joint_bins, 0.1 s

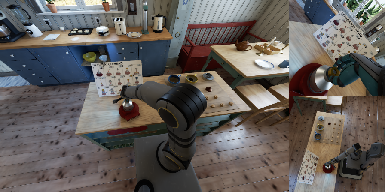R joints -42 10 -9 122 -41 20 62, 437 215 165, -1 1 -100, 99 14 -1, 22, tips 12 23 104, 21 57 105, 4 57 105. Torso joints 560. Base. Head -8 52. Camera 14 148 725, 61 -9 -79, -15 -99 0

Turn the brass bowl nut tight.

120 139 127 113 135 158 158 22 128 128 129 128 128 128 128 128 128 128 128 128 128 128 128
